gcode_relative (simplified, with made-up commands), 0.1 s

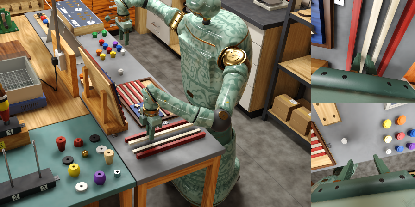R 366 -371 159, 0 0 -100, 0 -100 0, 60. L 529 268 31, 0 1 -100, -1 100 1, 15. Base. Camera 1143 1408 1101, -40 -72 -57, -88 47 3

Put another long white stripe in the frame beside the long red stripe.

T2 G91 G1 X-1.2 Y-1.2 Z7.9 A-0.2 B0.2 C0.8 S0.0
